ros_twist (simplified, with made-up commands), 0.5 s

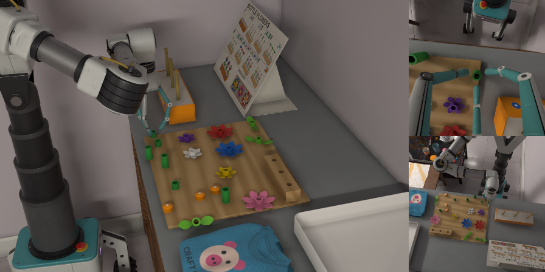R 386 -33 838, 0 0 -100, 31 95 0, 38, tips 0 -25 199, 22 13 199, -22 13 200. Base. Camera 402 -1555 1709, 8 85 -52, 99 -13 -5

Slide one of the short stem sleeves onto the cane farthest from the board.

twist: {linear: {x: -0.001, y: 0.000, z: -0.016}, angular: {x: 0.00, y: 0.00, z: 0.00}}
gripper: {position: 0.016}
thumb: {thumb_x: 0.000, thumb_y: 0.015, thumb_z: 0.000}
index: {index_x: -0.011, index_y: -0.007, index_z: 0.001}
middle: {middle_x: 0.013, middle_y: -0.006, middle_z: 0.000}
cmd_vel: {linear: {x: 0.000, y: 0.000}, angular: {z: 0.000}}
